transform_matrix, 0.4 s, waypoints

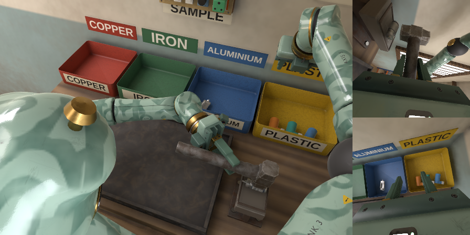R 738 -218 253, 51 7 -86, 15 -99 1, 49. L 430 -167 159, -53 -85 -5, 1 -6 100, 30. Base. Camera 86 -189 711, 58 29 -76, 45 -89 0
right matrix: 0.849 0.155 0.505 0.738 0.137 -0.988 0.073 -0.218 0.511 0.008 -0.860 0.253; gripper: 0.049
left matrix: 0.846 0.009 -0.532 0.430 -0.531 -0.060 -0.845 -0.167 -0.040 0.998 -0.046 0.159; gripper: 0.030
base: 0.000 0.000 0.000

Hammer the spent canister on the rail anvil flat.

right matrix: 0.847 0.155 0.508 0.735 0.137 -0.988 0.073 -0.218 0.513 0.008 -0.858 0.255
left matrix: 0.828 -0.193 -0.527 0.419 -0.514 0.116 -0.850 -0.167 0.225 0.974 -0.003 0.250; gripper: 0.000
